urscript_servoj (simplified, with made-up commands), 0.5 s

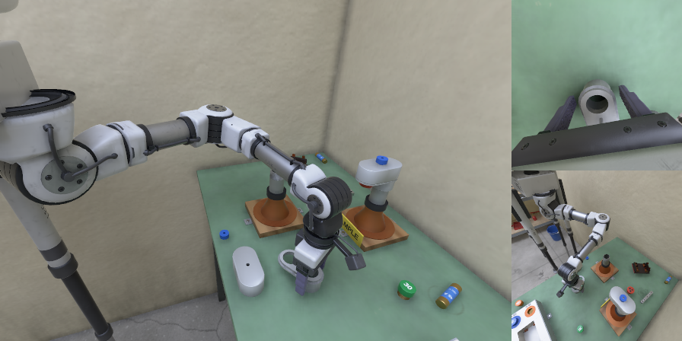R joints -32 86 97 110 -84 -85 -13, 670 -178 26, 0 1 -100, -91 -42 0, 79. Torso joints 687. Base. Camera 398 -452 519, 36 78 -51, 91 -41 2
servoj([-0.5661, 1.5042, 1.7007, 1.9180, -1.4642, -1.4790, -0.2201])
rq_move(73)
set_torso([0.687])
set_base([0.000, 0.000, 0.0000])

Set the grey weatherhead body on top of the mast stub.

servoj([-0.5673, 1.5039, 1.7002, 1.9196, -1.4636, -1.4795, -0.2208])
rq_move(178)
set_base([0.000, 0.000, 0.0001])
